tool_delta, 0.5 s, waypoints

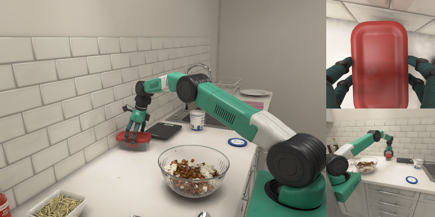R -156 453 1072, -28 96 7, 28 1 96, 91, tips 18 -55 147, 18 52 147, -18 52 147, -18 -54 147. Camera 518, -1 28 96, 100 2 0

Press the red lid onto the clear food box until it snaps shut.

R496500515500500500485t500533497i500448489m500449489r500554489
